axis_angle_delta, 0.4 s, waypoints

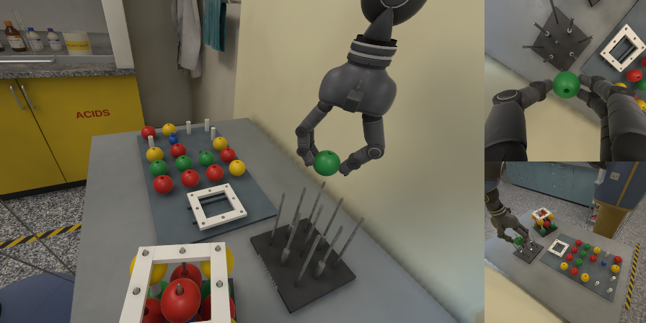R 936 -298 230, 0 1 -100, -62 79 0, 43, tips 0 -33 176, 15 32 178, -15 32 178. Base. Camera 628 -567 471, 34 74 -59, 93 -35 9

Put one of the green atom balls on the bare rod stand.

position: 0.6 -1.1 -0.1; rotation: -0.87 -0.49 -0.10 0.5; gripper: 2.8; thumb: 0.0 0.9 -0.2; index: 0.0 -0.7 -0.1; middle: 0.0 -0.7 -0.1
base: 0.0 0.0 0.0
